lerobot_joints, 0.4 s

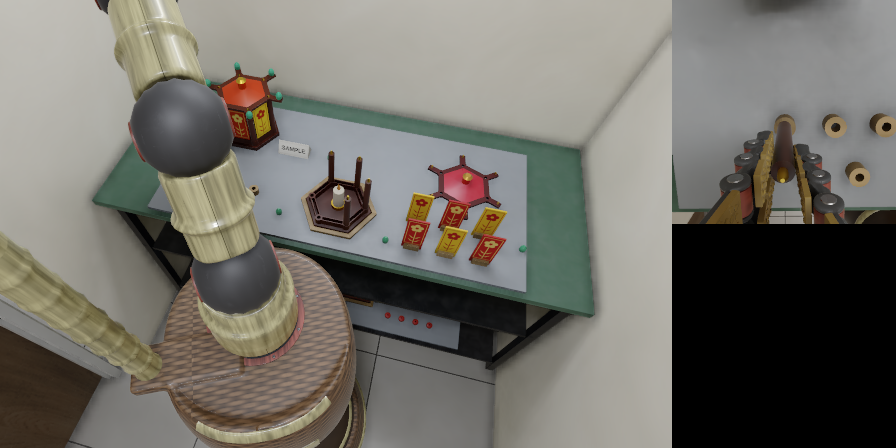R joints -12 24 39 85 0 32 35, 589 122 136, 0 0 -100, -39 -92 0, 16. Torso joints 344. Base. Camera -259 -82 1039, 52 -11 -84, -19 -98 2
{"j1.pos": -12.3, "j2.pos": 24.2, "j3.pos": 38.7, "j4.pos": 84.8, "j5.pos": -0.1, "j6.pos": 32.0, "j7.pos": 35.1, "grip.pos": 12, "t1.pos": 344.0, "forward.pos": 0.0, "left.pos": 0.0, "turn_left.pos": 0.0}

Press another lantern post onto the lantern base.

{"j1.pos": -12.3, "j2.pos": 23.9, "j3.pos": 38.7, "j4.pos": 85.0, "j5.pos": -0.1, "j6.pos": 32.1, "j7.pos": 35.1, "grip.pos": 0, "t1.pos": 344.0, "forward.pos": 0.0, "left.pos": 0.0, "turn_left.pos": 0.0}
